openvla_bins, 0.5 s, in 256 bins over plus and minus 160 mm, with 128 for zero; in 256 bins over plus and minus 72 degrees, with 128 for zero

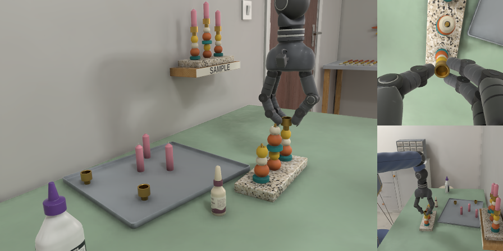R 243 -23 808, 5 96 26, -83 -11 55, 16, tips 0 -20 177, 15 20 177, -15 17 177. Base. Camera 343, -4 -96 -27

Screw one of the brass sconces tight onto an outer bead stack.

127 128 128 127 114 124 36 128 121 130 128 134 130 128 133 129 128 128 128
